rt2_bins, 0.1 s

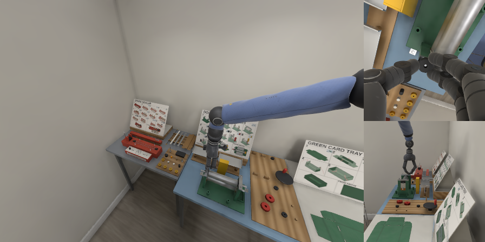R 651 84 176, -1 1 -100, -93 -36 0, 12, tips 0 -19 176, 15 16 177, -15 15 178. Base. Camera 139 35 828, 75 35 -56, 42 -91 0

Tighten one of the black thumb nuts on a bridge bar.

0 128 128 128 128 128 90 255 128 128 128 128 128 128 128 128 128 128 128 128
